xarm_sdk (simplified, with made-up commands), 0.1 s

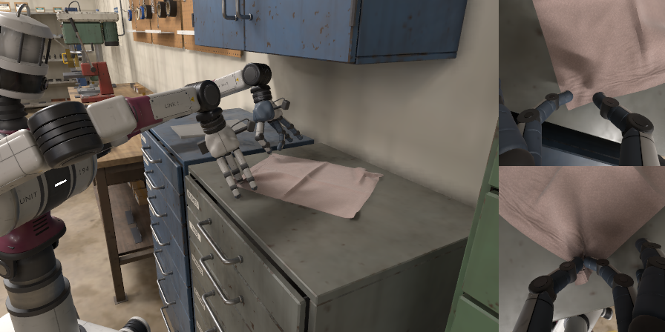R 572 217 1120, 31 21 -93, 53 -85 -2, 0, tips 0 -6 146, 23 78 145, 0 10 148, -23 85 142. L 614 443 1135, 31 -21 -93, -51 -86 2, 26, tips 0 24 144, 23 -102 130, 0 -20 145, -23 -102 130. Camera 875 -611 1489, -29 89 -36, 95 31 0
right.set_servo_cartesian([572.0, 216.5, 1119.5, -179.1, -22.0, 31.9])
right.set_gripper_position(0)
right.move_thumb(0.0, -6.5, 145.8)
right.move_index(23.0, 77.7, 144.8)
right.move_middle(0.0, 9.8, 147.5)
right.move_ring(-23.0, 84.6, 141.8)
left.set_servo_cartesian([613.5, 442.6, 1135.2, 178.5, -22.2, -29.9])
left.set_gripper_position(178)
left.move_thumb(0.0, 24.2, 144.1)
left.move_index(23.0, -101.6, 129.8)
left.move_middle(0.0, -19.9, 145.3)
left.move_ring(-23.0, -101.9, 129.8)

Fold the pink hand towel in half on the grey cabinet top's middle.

right.set_servo_cartesian([571.8, 218.0, 1117.0, -178.3, -22.0, 31.7])
right.set_gripper_position(2)
right.move_thumb(0.0, 27.7, 122.2)
right.move_index(23.0, 77.9, 144.6)
right.move_middle(0.0, -38.1, 109.8)
right.move_ring(-23.0, 79.4, 144.5)
left.set_servo_cartesian([614.1, 442.8, 1134.3, 178.4, -22.1, -29.9])
left.set_gripper_position(217)
left.move_thumb(0.0, 25.9, 145.6)
left.move_index(23.0, -103.0, 129.1)
left.move_middle(0.0, -24.1, 146.8)
left.move_ring(-23.0, -102.4, 128.3)
